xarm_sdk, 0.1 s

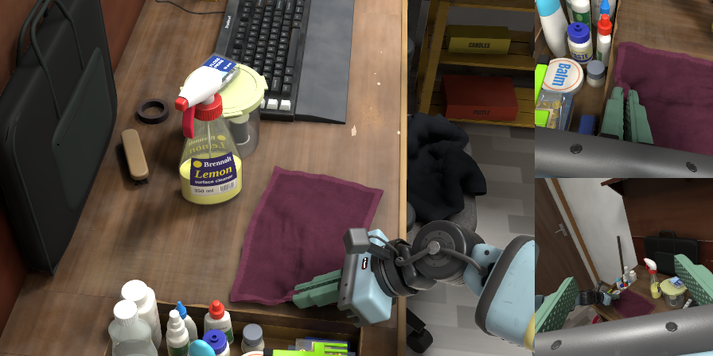R 408 -59 506, 16 98 -7, 99 -16 -2, 110. L 335 492 21, 68 42 -60, 52 -85 -2, 4. Camera -31 969 852, 47 -52 -71, -74 -67 0
right.set_servo_cartesian([408.5, -58.7, 506.4, -161.4, -85.6, 62.3])
right.set_gripper_position(850)
left.set_servo_cartesian([334.9, 492.5, 21.2, -178.4, -53.3, 30.0])
left.set_gripper_position(32)

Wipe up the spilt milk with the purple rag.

right.set_servo_cartesian([408.5, -58.6, 506.3, -161.3, -85.6, 62.2])
left.set_servo_cartesian([337.1, 503.3, 22.2, -178.3, -53.3, 30.2])
left.set_gripper_position(0)
